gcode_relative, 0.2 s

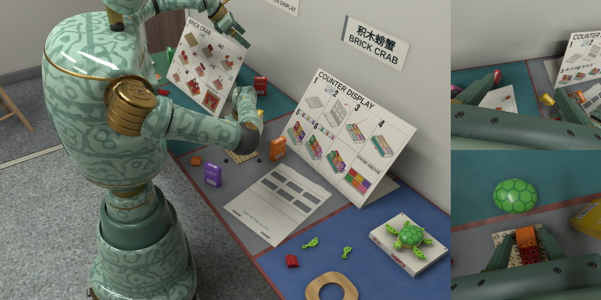R 424 62 27, -6 22 -97, 96 26 0, 49. L 511 252 332, 70 -11 -71, -16 -99 0, 108. Base. Camera 68 -1024 956, 21 72 -66, 96 -28 0

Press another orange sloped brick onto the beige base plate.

T1 G91 G1 X-0.8 Y-0.7 Z16.9 A0.0 B0.0 C-0.5 S49.4
